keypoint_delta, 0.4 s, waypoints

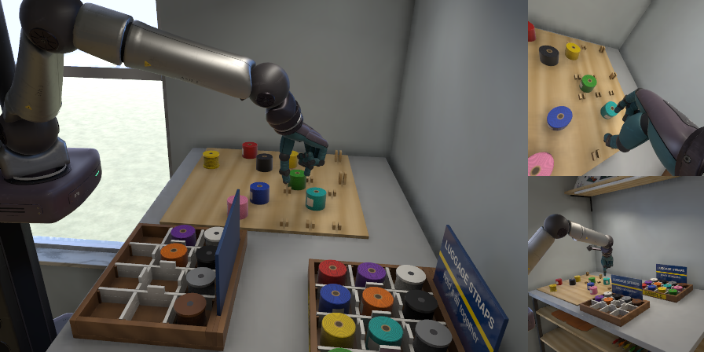R 79 350 794, -3 100 4, 76 0 65, 29, tips 15 16 124, 15 77 126, 6 44 74, -10 41 66, -21 39 59. Base. Camera 455, 1 41 91, 100 -2 0

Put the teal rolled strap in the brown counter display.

R546531538510501494503500489t500499500i500500500m500500500r500500500l500500499
